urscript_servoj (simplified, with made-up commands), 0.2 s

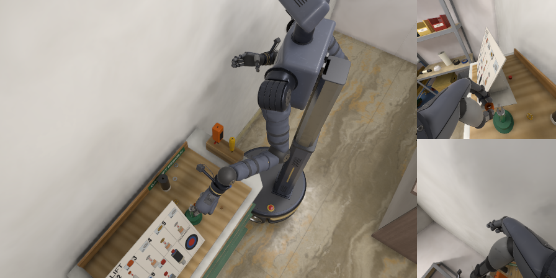R joints -42 12 -3 132 123 -48 -16, 265 -57 379, -5 96 28, 99 1 15, 96, tips 15 -12 123, 21 106 124, 4 106 125, -13 107 122, -28 104 102. L joints -16 3 66 122 15 -75 37, 230 602 208, 38 -2 -93, -5 -100 0, 12, tips 15 -31 124, 23 -58 125, 6 -58 125, -10 -43 56, -22 -42 51. Torso joints 926. Camera -21 972 1500, 22 -46 -86, -92 -40 -2
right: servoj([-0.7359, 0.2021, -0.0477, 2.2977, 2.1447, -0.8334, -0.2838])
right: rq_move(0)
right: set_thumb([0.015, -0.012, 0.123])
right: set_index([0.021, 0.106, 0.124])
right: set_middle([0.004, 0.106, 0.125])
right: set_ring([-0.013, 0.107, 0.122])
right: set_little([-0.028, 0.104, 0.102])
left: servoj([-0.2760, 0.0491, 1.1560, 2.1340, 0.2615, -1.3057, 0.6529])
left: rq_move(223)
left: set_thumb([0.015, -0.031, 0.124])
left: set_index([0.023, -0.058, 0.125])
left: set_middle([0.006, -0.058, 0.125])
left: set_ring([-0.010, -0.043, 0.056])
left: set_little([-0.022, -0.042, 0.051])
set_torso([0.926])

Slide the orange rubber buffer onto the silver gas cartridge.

left: servoj([-0.2043, 0.0056, 1.1333, 2.1645, 0.0833, -1.3509, 0.7609])
left: rq_move(254)
left: set_thumb([0.017, -0.047, 0.119])
left: set_index([0.022, -0.050, 0.122])
left: set_middle([0.005, -0.050, 0.122])
left: set_ring([-0.011, -0.043, 0.055])
left: set_little([-0.021, -0.042, 0.051])
